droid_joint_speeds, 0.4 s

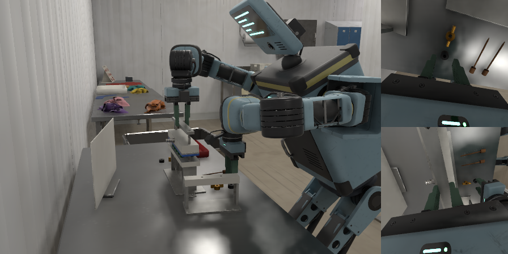R joints 140 11 -96 80 -70 92 -23, 522 -14 214, 0 0 -100, -100 -2 0, 24. L joints 122 31 -100 125 -92 82 -85, 378 90 47, 0 0 -100, 1 -100 0, 38. Torso joints 378. Base. Camera 756 1099 449, -22 -95 -22, -97 23 -1

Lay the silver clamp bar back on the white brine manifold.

[-0.06, -0.08, -0.03, -0.15, 0.05, 0.09, -0.06, 1.00, 0.00, 0.00, 0.00, 0.00, 0.00, 0.00, 0.00, 0.66, 0.000, 0.000, 0.000, 0.000]
